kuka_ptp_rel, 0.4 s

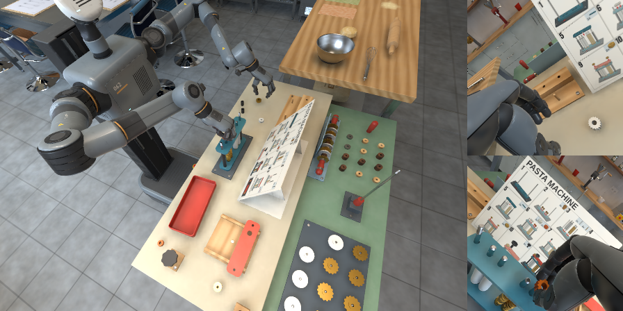R joints 98 60 -90 126 62 -69 88, 542 -17 211, 0 0 -100, 99 13 0, 13, tips 17 31 123, 25 59 125, 6 60 124, -13 42 57. L joints 59 98 -74 124 55 -49 67, 565 340 133, 0 0 -100, -99 -13 0, 37, tips 17 -20 124, 26 -74 124, 6 -74 124, -13 -41 67. Torso joints 608. Base. Camera 816 -445 857, -27 46 -85, 90 43 -5

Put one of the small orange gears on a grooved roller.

R: PTP_REL {A1 -0.75, A2 -0.26, A3 -0.46, A4 -0.35, A5 -1.08, A6 0.45, A7 0.15}
R: GRIP(0.0)
L: GRIP(37.8)
